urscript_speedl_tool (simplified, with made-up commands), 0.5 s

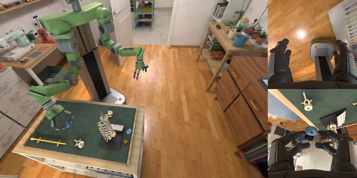R -437 665 342, 49 77 -40, 64 0 77, 28, tips 18 -23 131, 18 20 131, -18 14 129, -18 -15 130. L 20 783 946, 0 100 0, -63 0 -77, 126, tips 18 74 147, 18 -74 147, -18 -74 147, -18 74 147. Base. Camera 877, -4 72 69, 100 6 0

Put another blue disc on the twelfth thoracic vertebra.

right: speedl(in_tool([-0.254, 0.119, -0.037, -0.12, 0.00, -0.14]), a=5)
right: rq_move(229)
right: set_thumb([0.000, 0.000, 0.000])
right: set_index([0.000, 0.000, 0.000])
right: set_middle([0.000, 0.000, 0.000])
right: set_ring([0.000, 0.000, 0.000])
left: speedl(in_tool([0.000, 0.000, 0.000, 0.00, 0.00, 0.00]), a=5)
left: rq_move(0)
left: set_thumb([0.000, 0.000, 0.000])
left: set_index([0.000, 0.000, 0.000])
left: set_middle([0.000, 0.000, 0.000])
left: set_ring([0.000, 0.000, 0.000])
set_base([0.000, 0.000, 0.000])
